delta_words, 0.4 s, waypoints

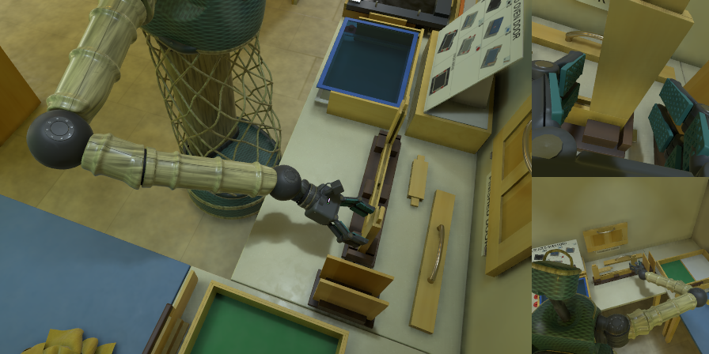R 240 865 395, 86 40 -31, -34 0 -94, 79. Camera 1003, 0 85 53, 100 0 0

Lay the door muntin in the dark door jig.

R left 47 up 45 away 31 tipnear 1 ccw 1 tipleft 4 close 4
